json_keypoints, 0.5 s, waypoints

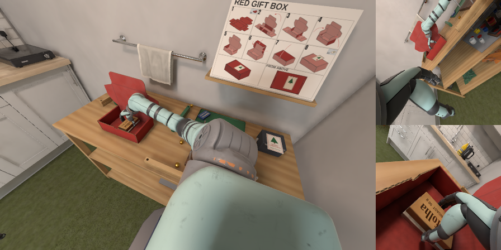R 575 -436 35, 0 0 -100, 100 5 0, 66, tips 13 0 104, 17 78 106, 3 78 105. L 482 132 122, 19 -7 -98, -28 95 -12, 63, tips 12 -2 104, 18 -77 106, 3 -78 105. Base. Head -66 44. Camera 69 -76 595, 23 -66 -72, -91 -41 8
{"right": {"points": [574.5, -435.6, 154.6, 531.7, -437.9, 34.6, 617.3, -433.2, 34.6], "thumb": [12.9, -0.2, 104.4], "index": [17.3, 78.1, 105.6], "middle": [3.2, 78.2, 105.3]}, "left": {"points": [458.1, 140.3, 239.6, 470.0, 171.7, 117.0, 493.0, 92.2, 127.3], "thumb": [12.5, -1.7, 104.2], "index": [18.1, -77.4, 105.5], "middle": [3.0, -77.8, 104.9]}, "base": [0.0, 0.0, 0.000], "head": [-1.152, 0.770]}

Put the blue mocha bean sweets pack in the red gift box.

{"right": {"points": [553.0, -432.6, 227.8, 509.9, -435.4, 107.8, 596.3, -432.3, 107.9], "thumb": [13.1, -0.9, 104.4], "index": [17.2, 78.4, 105.6], "middle": [3.2, 78.5, 105.3]}, "left": {"points": [458.2, 140.3, 239.6, 470.1, 171.7, 117.0, 493.1, 92.1, 127.3], "thumb": [12.5, -1.4, 104.1], "index": [18.0, -78.0, 105.5], "middle": [3.0, -78.5, 105.1]}, "head": [-1.150, 0.770]}
